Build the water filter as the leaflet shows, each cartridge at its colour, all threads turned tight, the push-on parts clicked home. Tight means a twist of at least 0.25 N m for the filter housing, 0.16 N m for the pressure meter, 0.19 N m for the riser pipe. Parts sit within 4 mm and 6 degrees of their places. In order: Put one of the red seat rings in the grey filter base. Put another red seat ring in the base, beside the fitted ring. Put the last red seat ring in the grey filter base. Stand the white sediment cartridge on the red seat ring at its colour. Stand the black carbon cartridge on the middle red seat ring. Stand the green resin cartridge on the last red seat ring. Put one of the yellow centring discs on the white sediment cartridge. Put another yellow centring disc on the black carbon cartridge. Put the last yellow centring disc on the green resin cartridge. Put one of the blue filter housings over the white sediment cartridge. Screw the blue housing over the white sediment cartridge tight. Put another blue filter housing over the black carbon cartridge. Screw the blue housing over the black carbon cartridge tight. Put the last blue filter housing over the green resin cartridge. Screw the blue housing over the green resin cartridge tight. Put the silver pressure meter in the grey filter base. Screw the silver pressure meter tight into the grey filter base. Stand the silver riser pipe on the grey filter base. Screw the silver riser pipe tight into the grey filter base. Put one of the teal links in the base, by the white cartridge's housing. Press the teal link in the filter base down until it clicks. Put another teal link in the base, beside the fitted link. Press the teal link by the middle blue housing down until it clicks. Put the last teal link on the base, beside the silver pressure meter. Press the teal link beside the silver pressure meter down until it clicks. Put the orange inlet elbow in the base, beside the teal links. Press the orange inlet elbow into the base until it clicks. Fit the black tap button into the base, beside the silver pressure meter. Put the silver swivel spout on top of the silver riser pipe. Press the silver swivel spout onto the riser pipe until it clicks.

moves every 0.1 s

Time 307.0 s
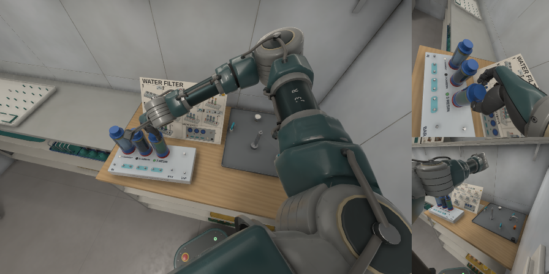C556 R446632343501600500423501563050t515515624i523580626m506580626r490541565l479539559e540548338 E473556

R499499497500458500500
R499498499500470501500e496476498
R498498500500485502500
hold
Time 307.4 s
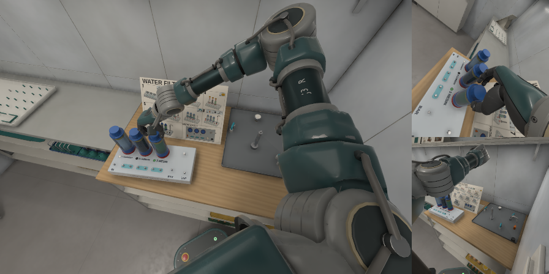C556 R446631343500600500403500526050t515515624i523580626m506580626r490541565l479539560e540540338 E473556

hold
hold
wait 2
R500500499
hold
